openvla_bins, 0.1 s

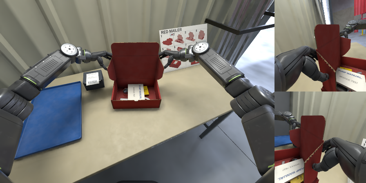R 120 -147 619, -62 61 49, -58 -78 24, 47, tips 11 11 105, 17 71 105, 4 72 105, -10 74 102, -23 75 92. L -136 -142 613, 63 58 51, -53 80 -26, 55, tips 12 -7 104, 17 -74 105, 4 -74 105, -11 -74 102, -23 -75 92. Base. Head 0 47. Camera 1335, 0 -68 -73

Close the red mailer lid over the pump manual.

125 134 126 131 128 127 54 128 127 128 128 127 128 128 127 128 128 128 128 128 128 128 131 133 126 131 128 129 112 128 135 128 128 126 128 128 127 128 128 128 128 128 128 128 128 128 128 128 128
